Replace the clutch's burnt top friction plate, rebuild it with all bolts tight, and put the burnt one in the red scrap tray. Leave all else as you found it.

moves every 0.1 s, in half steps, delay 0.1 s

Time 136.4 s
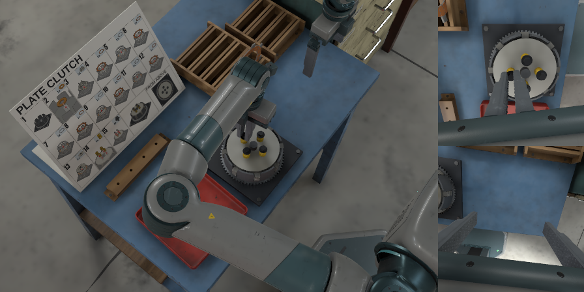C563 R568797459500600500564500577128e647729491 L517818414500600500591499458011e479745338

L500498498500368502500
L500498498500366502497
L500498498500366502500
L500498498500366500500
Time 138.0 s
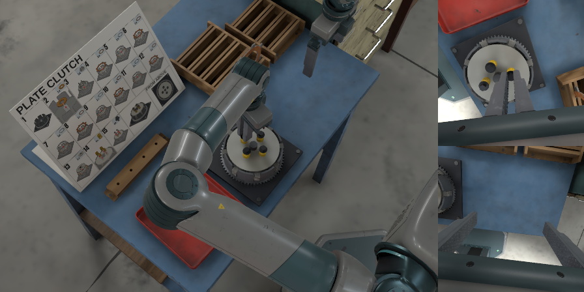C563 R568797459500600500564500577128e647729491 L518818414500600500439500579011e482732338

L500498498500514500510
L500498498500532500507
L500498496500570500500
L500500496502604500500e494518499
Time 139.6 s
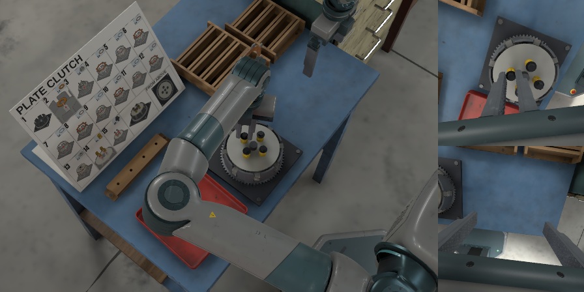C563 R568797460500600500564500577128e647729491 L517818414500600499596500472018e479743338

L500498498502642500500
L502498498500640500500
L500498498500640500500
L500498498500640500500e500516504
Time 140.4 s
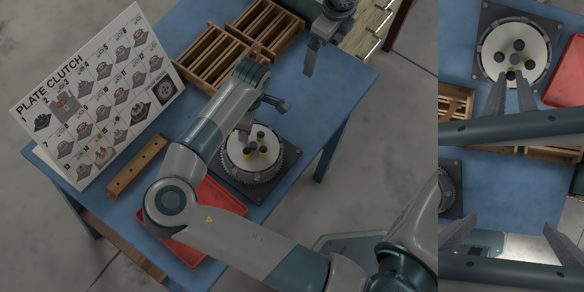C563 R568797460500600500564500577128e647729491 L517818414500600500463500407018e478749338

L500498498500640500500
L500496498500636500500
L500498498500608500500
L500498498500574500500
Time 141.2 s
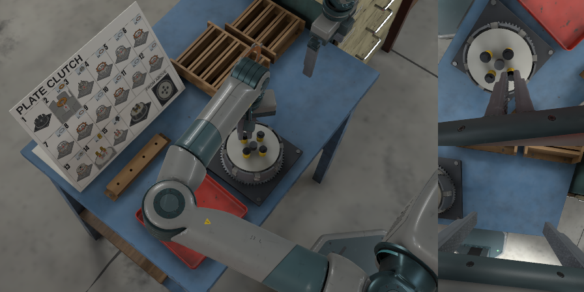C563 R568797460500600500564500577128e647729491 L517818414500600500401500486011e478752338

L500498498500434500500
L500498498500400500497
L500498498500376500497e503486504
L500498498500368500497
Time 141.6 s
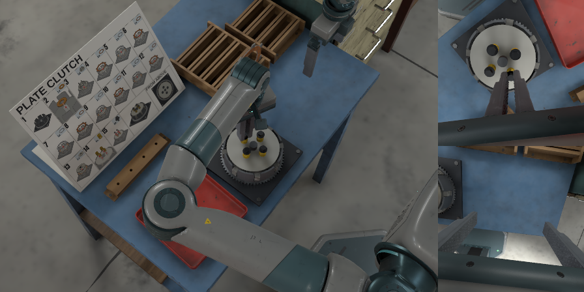C563 R568797459500600500564500577128e647729491 L517818414500600500415500448011e478751338

L500498498500366500497
L500498498500368500500
L500498498500368500497
L500498498500368500497
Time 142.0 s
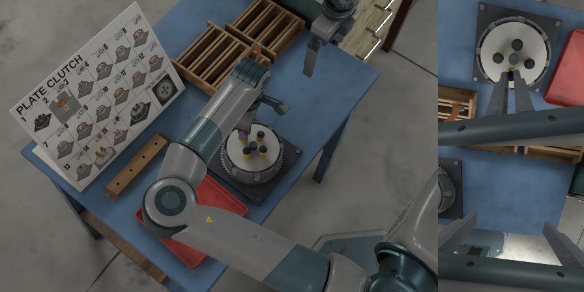C563 R568797459500600500564500577128e647729491 L517818414500600500476500403011e478749338

L500498498500366500500e504484502
L500498498500366500497
L500498496500366500500
L500498496500368502500
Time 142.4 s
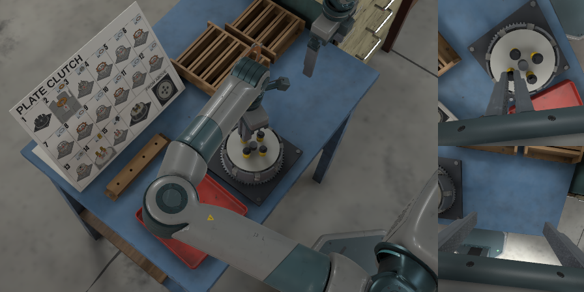C563 R568797459500600500564500577128e647729491 L517818414500600500552500415011e479746338

L500498496500368500500
L500498498500368500497
L500498498500366500500e505482505
L500498498500366500497
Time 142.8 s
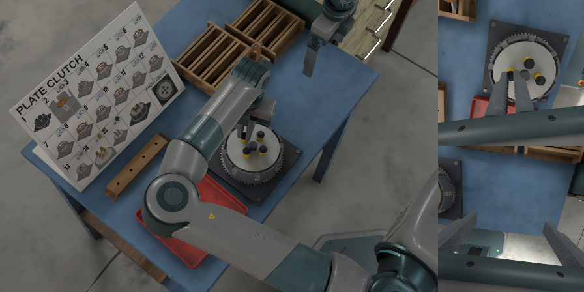C563 R568797460500600500564500577128e647729491 L517818414500600500597500476011e479744338

L500498498500366500497
L500498498500368500500
L500498498500368500497
L500498498500368500500e506480503
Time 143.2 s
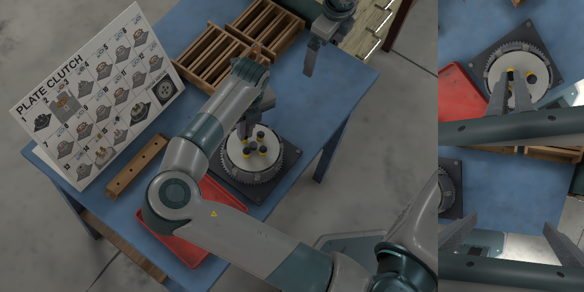C563 R568797459500600500564500577128e647729491 L517818414500600500585500552011e480741338

L500498498500366500500
L500498498500366500500
L500498498500366500500
L500498498500368500500
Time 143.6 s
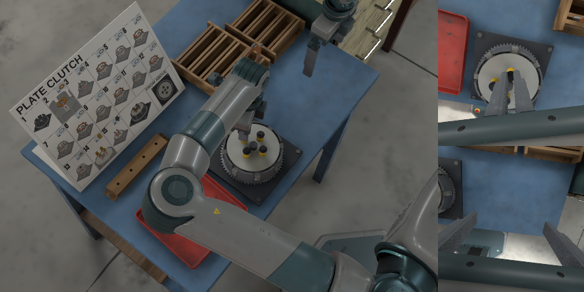C563 R568797459500600500564500577128e647729491 L517818414501600500532500595011e480737338

L500498498500368500500
L500498498500374500500e509476505
L500498498500410500497
L500498498500452500500
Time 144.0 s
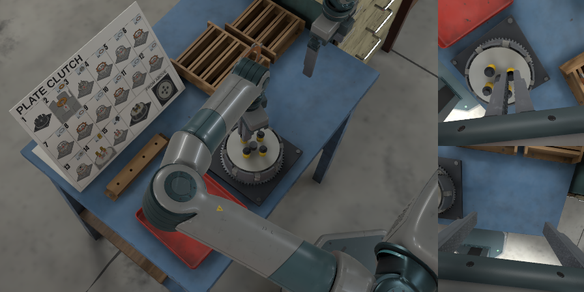C563 R568797459500600500564500577128e647729491 L517818414500600500449500586011e481734338

hold
hold
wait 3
L500498498500514500510
L500498498500532500507
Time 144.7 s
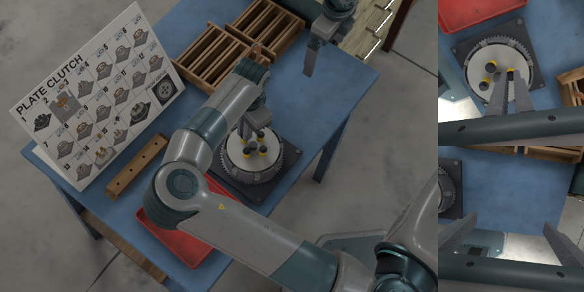C563 R568797459500600500564500577128e647729491 L517818414500600500439500579011e482732338

L500498496500570500500
L500498496500604500500
L500498496500630500500
L500500496500638500500
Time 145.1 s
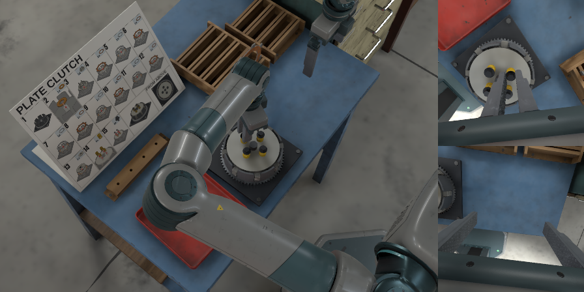C563 R568797460500600500564500577128e647729491 L517818414500600500469500595018e481734338

L500498498500640500500e494526501
L500500498500640500500
L502498498500642500500
L502498498500642500500e496520501
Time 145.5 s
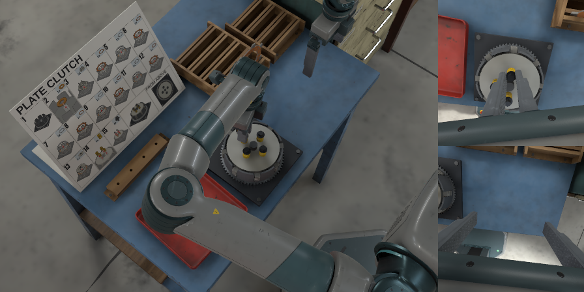C563 R568797460500600500564500577128e647729491 L517818414500600500548500588018e480738338

L500498498502640500500
L500498498500640500500
L500498496500640500500
L500498498500642500500
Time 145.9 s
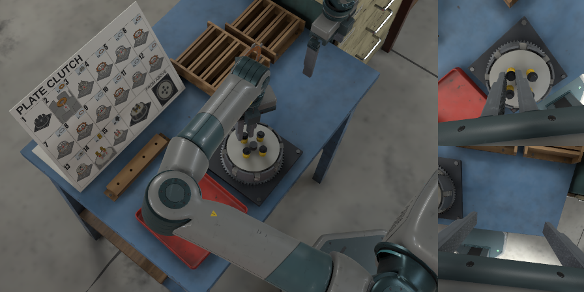C563 R568797460500600500564500577128e647729491 L517818414500600500597500524018e479742338

L500500496500640500500e498518502
L500500498500640500500
L500498498500640500500
L500498498500642500500
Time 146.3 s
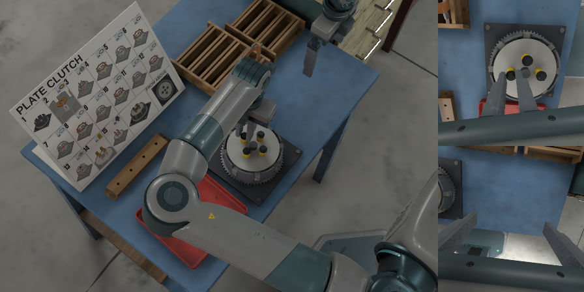C563 R568797460500600500564500577128e647729491 L517818413500600500583500444018e479745338

L500498498500642500500
L500498498500640498500e498512500
L500498496500640500500
L500498496500640500500
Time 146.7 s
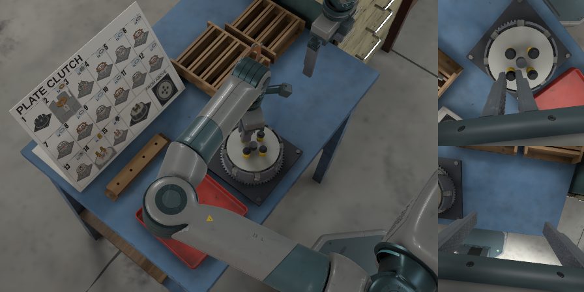C563 R568797460500600500564500577128e647729491 L517818414500600500514500401018e479748338

L502500496500640500500
L500500498500640500500
L500500498500640500500
L500498498500636500500
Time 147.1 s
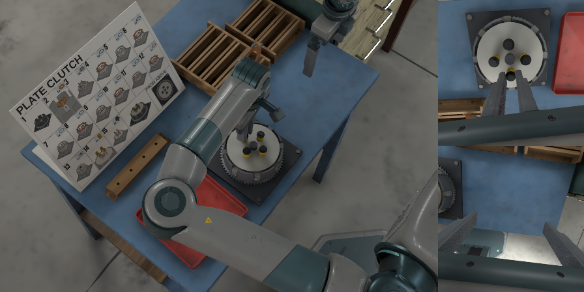C563 R568797459500600500564500577128e647729491 L517818413500600500437500423018e478750338

L500498498500608500500e500508502
L500498498500576500500
L500498498500540500500
L500498498500514500490
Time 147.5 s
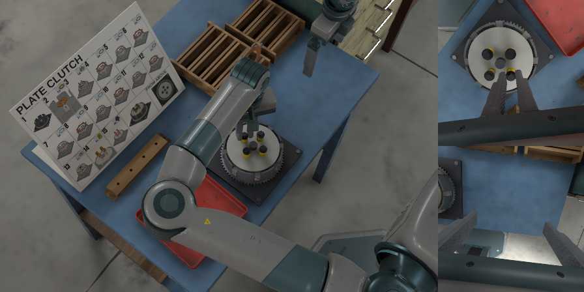C563 R568796460500600500564500577128e647729491 L517818414500600500402500479018e478752338

L500498496500490500500
L500498498500468502500
L500498498500434500500
L500498498500400500497
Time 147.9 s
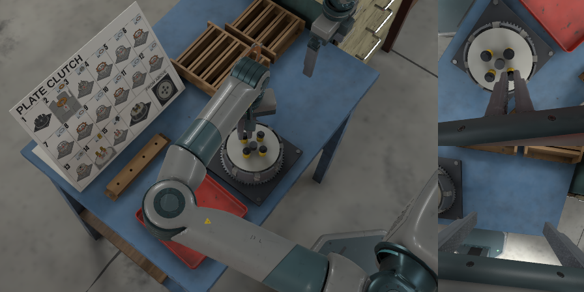C563 R568797460500600500564500577128e647729491 L517818414500600500402500480011e478751338

L500498498500378500500e500490498
L500498496500370500497
L500498496500368500497
L500498496500366500497
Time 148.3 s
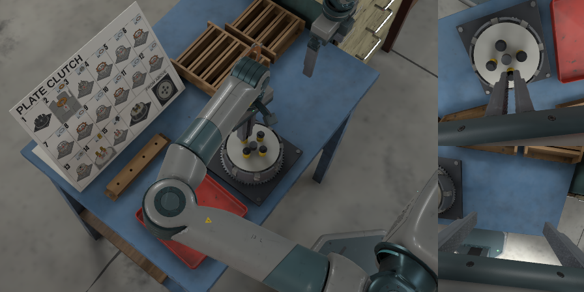C563 R568797459500600500564500577128e647729491 L517818414500600500433500426011e478750338

L500498498500366502497
L500498498500366502497e502484500
L500498498500368500500
L500498498500368500500
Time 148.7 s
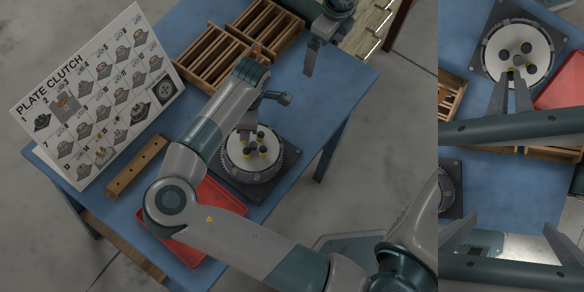C563 R568797459500600500564500577128e647729491 L517818414500600500506500400011e479748338

L500498498500368500500
L500498498500366500497
L500498498500366500500e502482498
L500498498500366500500
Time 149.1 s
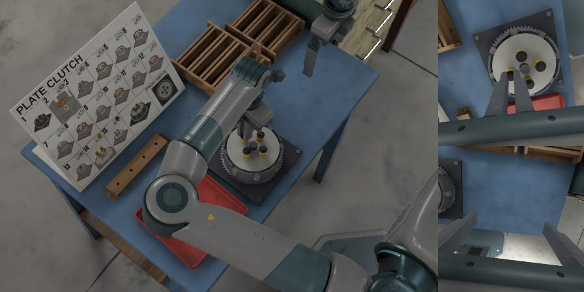C563 R568797459500600500564500577128e647729491 L517818414500600499575499433011e479746338

L500498498500366502500
L500498498500368502497
L500498498500368502500
L500498498500368500500
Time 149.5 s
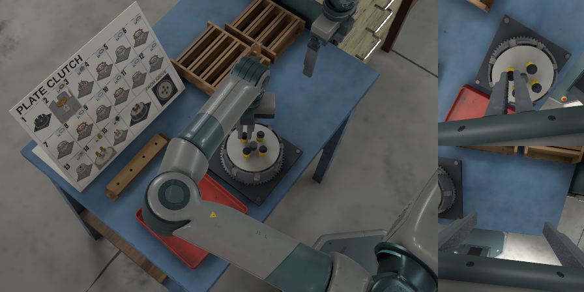C563 R568797459500600500564500577128e647729491 L517818414500600499600500506011e479742338

L500498498500366500500
L500498498500366502497e506480503
L500498498500366502497
L500498498500368502497
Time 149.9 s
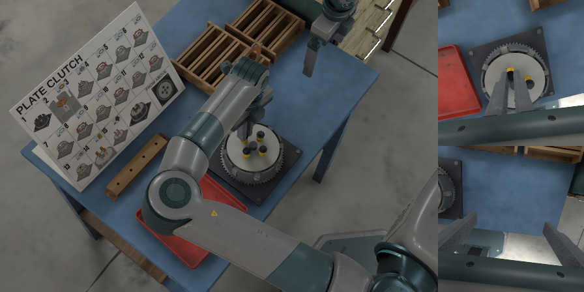C563 R568797459500600500564500577128e647729491 L517818414501600500566500575011e480740338

L500498498500368500500
L500498498500368500500e506476501
L500498498500366500500
L500498498500374502497
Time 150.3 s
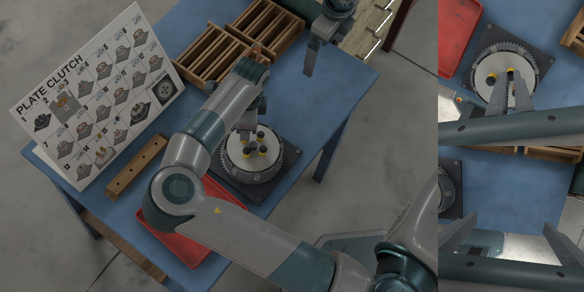C563 R568797460500600500564500577128e647729491 L517818414501600500494500600011e481736338

L500498498500410502500
hold
L500498498500484500500
hold
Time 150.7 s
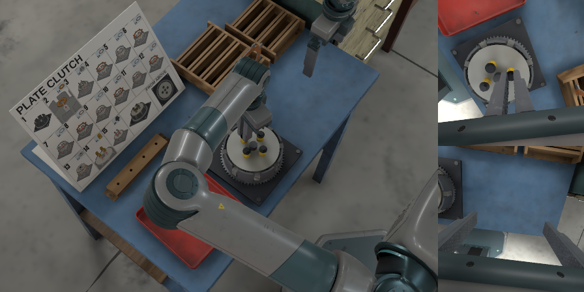C563 R568797460500600500564500577128e647729491 L517818414500600500440500580011e482732338

hold
L500498498500514500507
L500498498500534500500
L500498496500570500500
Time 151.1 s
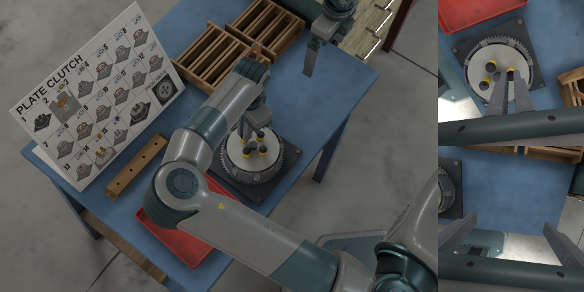C563 R568797459500600500564500577128e647729491 L517818414500600500440500580016e482732338

L500498496500604500500
L500500496500628500500
L500500498500638500500
L500498498502640500500e494522499
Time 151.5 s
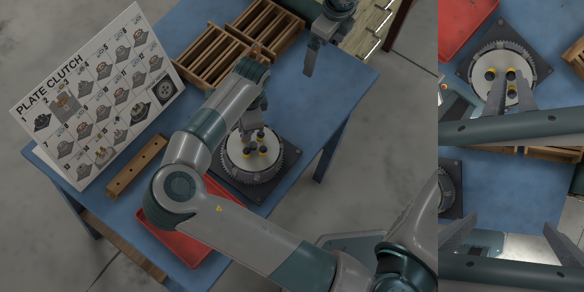C563 R568797460500600500564500577128e647729491 L518818414500600500488500599018e481736338

L500498498502642498500
L500498496500642500500
L500498496500642500500
L500498498500640500500
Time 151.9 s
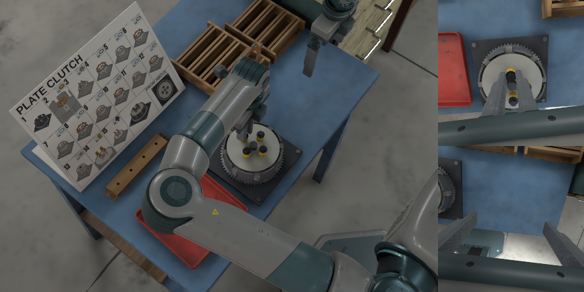C563 R568797460500600500564500577128e647729491 L517818414500600500557500582018e480739338

L500498498500640500500
L500498498500640500500e498518502
L500500496500640500500
L500500496500640500500
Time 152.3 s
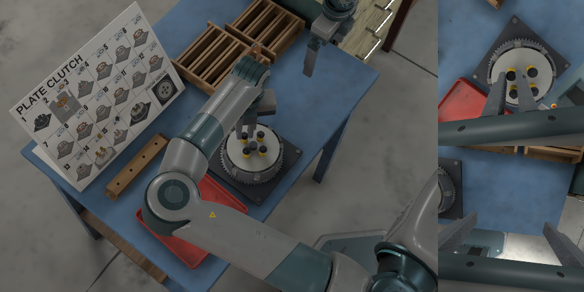C563 R568797460500600500564500577128e647729491 L517818414500600500600500503018e479743338

L500498498500640500500
L500498498500642500500e498516502
L500498498500642500500
L502498498500642500500
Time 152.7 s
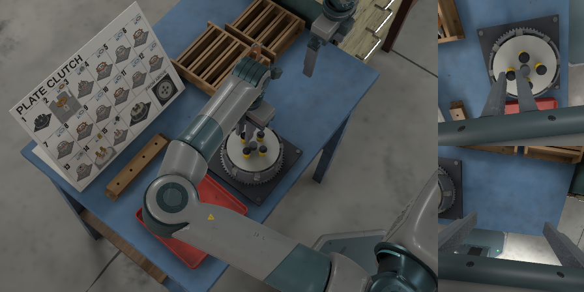C563 R568797460500600500564500577128e647729491 L517818414500600500570500428018e479746338

L502498498500640500500
L500498498500640500500
L500498498500640500500e498514500
L500500496500640500500
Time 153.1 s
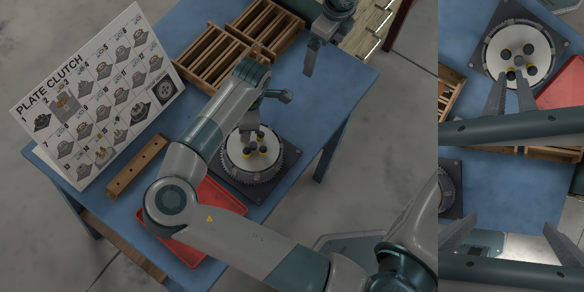C563 R568797460500600500564500577128e647729491 L517818414500600500493500400018e478748338

L500500496500640500500
L500498496500640500500
L500498498500636500500e500510502
L500498498500608500500
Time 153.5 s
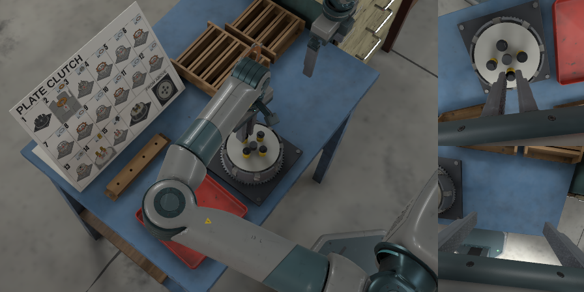C563 R568797459500600500564500577128e647729491 L517818413500600500422500437018e478751338

L500500498500574500500
L500498498500540500500
L500498498500514500482
L500498498500492500500
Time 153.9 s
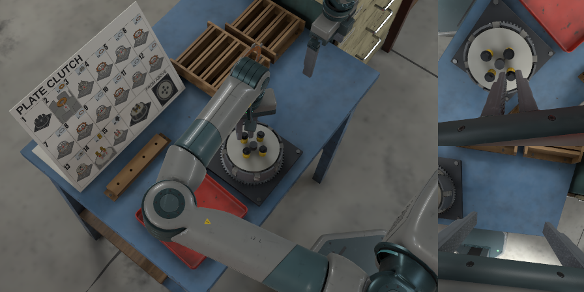C563 R568797460500600500564500577128e647729491 L517818414500600500401500485018e478751338

L500498496500468500500
L500498496500434500500
L500498496500402500500
L500498498500380500500
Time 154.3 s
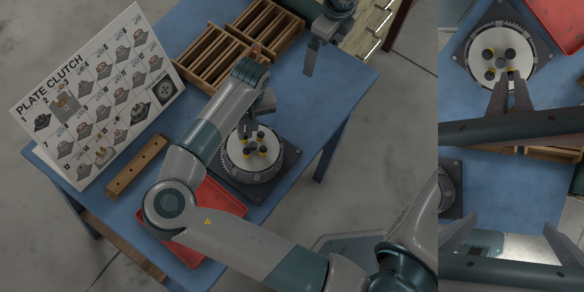C563 R568797460500600500564500577128e647729491 L517818414500600500404500471011e478751338

L500498498500372500500e503488504
L500498498500370500500
L500498496500370500500
L500498496500370500500
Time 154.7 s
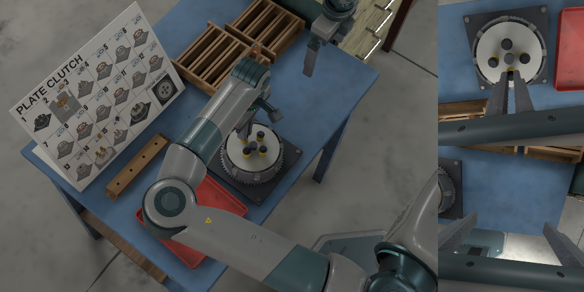C563 R568797459500600500564500577128e647729491 L517818414500600500448500415011e478749338

L500498496500370500500
L500498498500370500500e502486500
L500498498500370500500
L500498498500370500500
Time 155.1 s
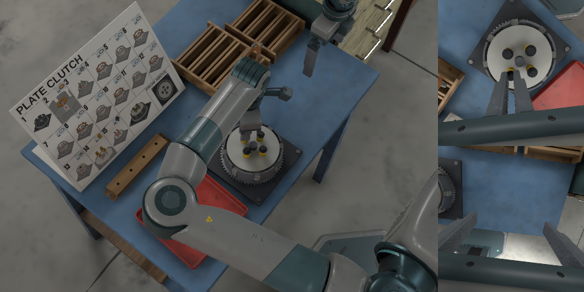C563 R568797460500600500564500577128e647729491 L517818414500600500522500402011e478748338

L500498498500370500500
L500498498500370500500
L500498498500370500500e504484502
L500498498500370500500
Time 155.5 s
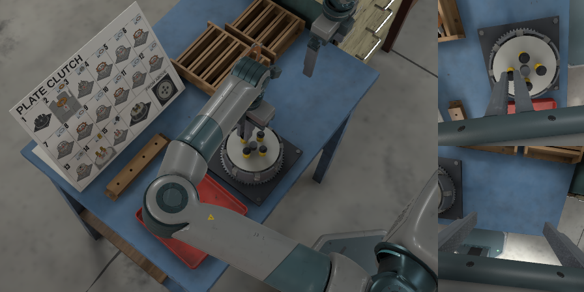C563 R568797459500600500564500577128e647729491 L517818414500600500584500445011e479745338

L500498498500370500500
L500498498500370500500
L500496498500370500500
L500496498500370500500e506480503
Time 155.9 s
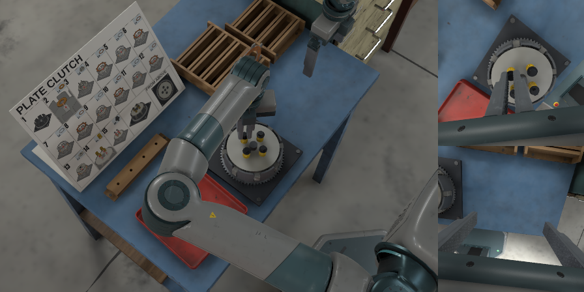C563 R568797459500600500564500577128e647729491 L517818414500600500598500519011e479742338

L500496498500370500500
L500494498500370500500
L500494498500376500500
L500494498500412502500
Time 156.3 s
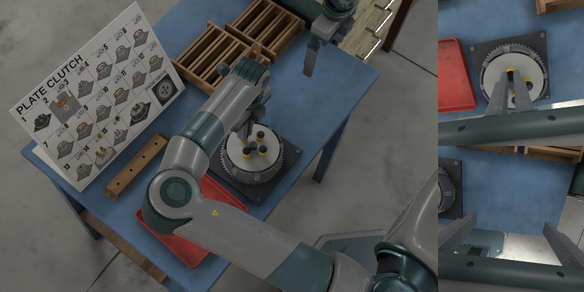C563 R568797459500600500564500577128e647729491 L517818414501600500558500582011e480739338

L500496496500454502500
hold
L500498496500496500500
hold
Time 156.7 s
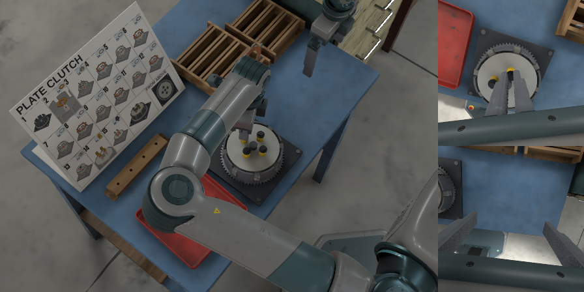C563 R568797460500600500564500577128e647729491 L517817414500600500522500597011e481737338

hold
L500486498
L496472498500502500500
L479456491500510500500
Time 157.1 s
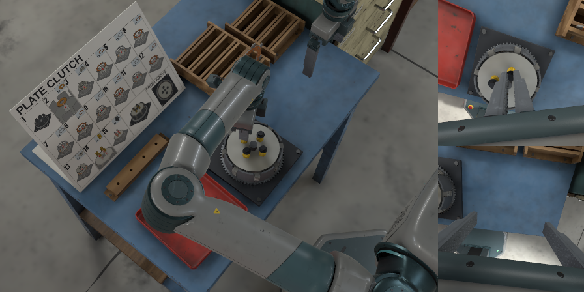C563 R568797460500600500564500577128e647729491 L517817413500600500522500598011e481737338

L454452482500520500500
L415460471500534500500
L380474461500546500500
L360490455500554500500e469520422
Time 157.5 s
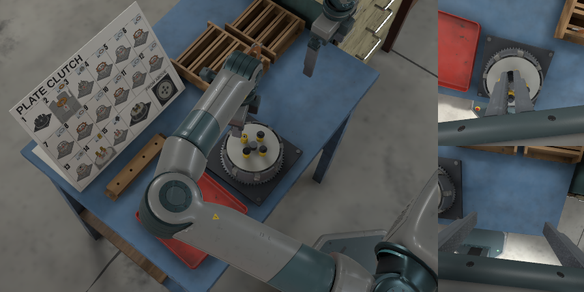C563 R568797460500600500564500577128e647729491 L511810412500600500531500595011e479734333

L353500452500558500500e473526428
L353508454500558500500e476530433
L353516454500558502500e479536441
L353524454500558502500e484534454
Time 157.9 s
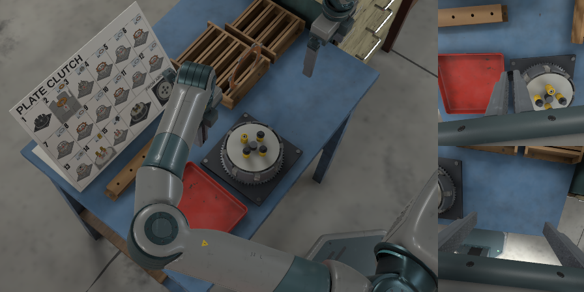C563 R568797459500600500564500577128e647729491 L486809404501600500560500580011e474738320

L353530454502558502500
L355536454500558502500
L358544454500556502500
L364556457500554502500
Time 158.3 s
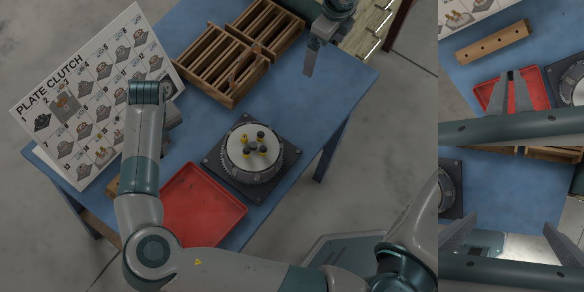C563 R568797459500600500564500577128e647729491 L461814396501600500583499555011e472744312

L374568460502550502500
L401576468502540502500
L432574478502528502500
L467556490500516502500
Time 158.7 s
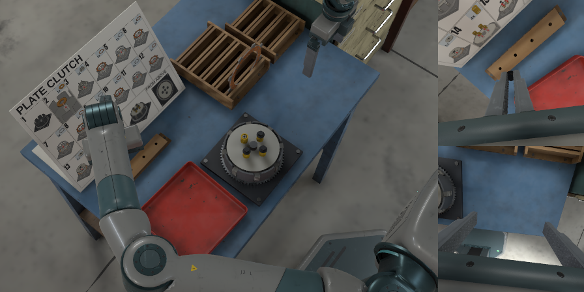C563 R568797459500600500564500577128e647729491 L439825390501600500596499528011e470752311

L488532497
hold
L502502500
hold
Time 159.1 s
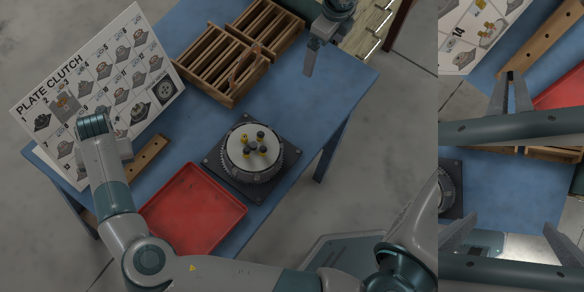C563 R568797459500600500564500577128e647729491 L435832388501600499598500521011e470757311

hold
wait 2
L504498500
hold
hold
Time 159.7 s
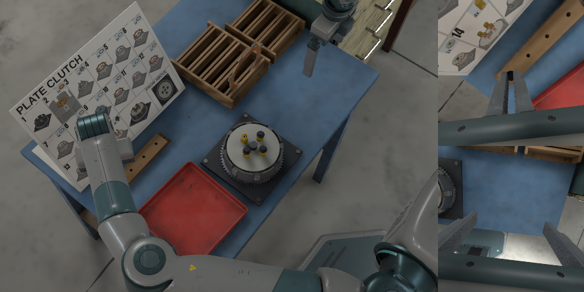C563 R568796459500600500564500577128e647729491 L435833388501600499598500521011e470757312

hold
L502498498
L502500496
L502502496
L502506496
L502508496
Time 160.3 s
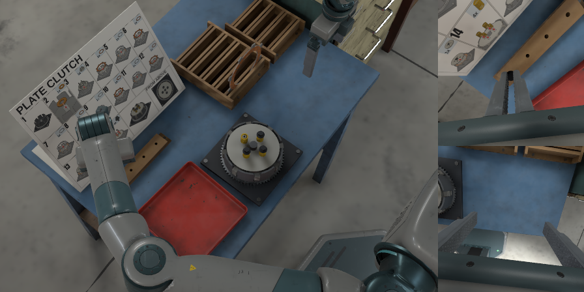C563 R568797459500600500564500577128e647729491 L435833388501600499598500521011e470757311

L502510498
L500510498
L500510498
L502510498502500502500
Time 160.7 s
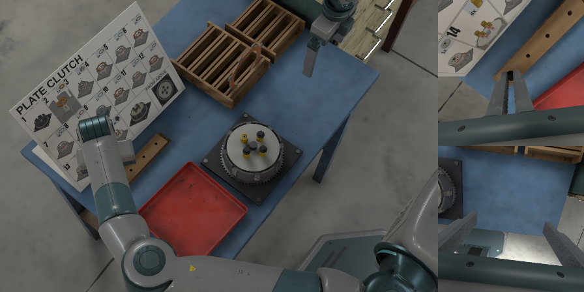C563 R568797459500600500564500577128e647729491 L435835388501600499598499521011e470758311

L502510498
L502510498
L502506498500500500500
hold
